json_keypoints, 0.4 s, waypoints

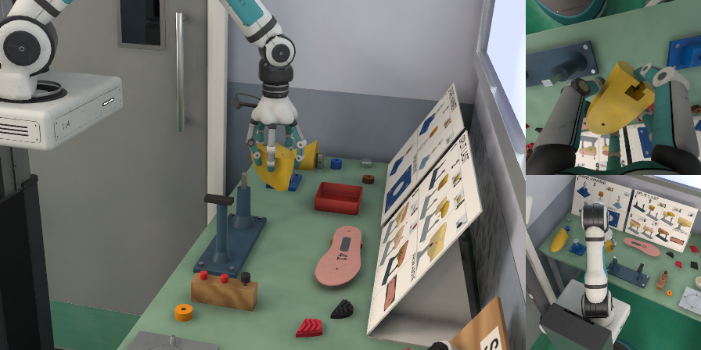R 527 239 1001, 1 1 -100, 90 44 1, 71, tips 0 -34 152, 53 -13 147, 23 34 153, -30 46 150, -45 -15 150. Base. Camera 820 -1131 1521, -21 90 -37, 97 24 3
{"arm": {"points": [525.6, 237.7, 1121.1, 485.8, 219.1, 1000.6, 567.3, 258.5, 1001.6], "thumb": [0.0, -33.5, 152.3], "index": [53.0, -13.1, 147.3], "middle": [23.3, 34.2, 152.5], "ring": [-30.0, 45.9, 149.7], "little": [-44.9, -15.0, 149.9]}, "base": [0.0, 0.0, 0.000]}

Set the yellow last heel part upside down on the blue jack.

{"arm": {"points": [517.6, 215.4, 1156.7, 498.8, 184.1, 1036.2, 537.3, 249.8, 1037.2], "thumb": [0.0, -15.2, 146.3], "index": [39.3, -15.0, 145.4], "middle": [17.4, 22.3, 150.0], "ring": [-24.2, 31.0, 148.1], "little": [-38.5, -10.9, 148.7]}}
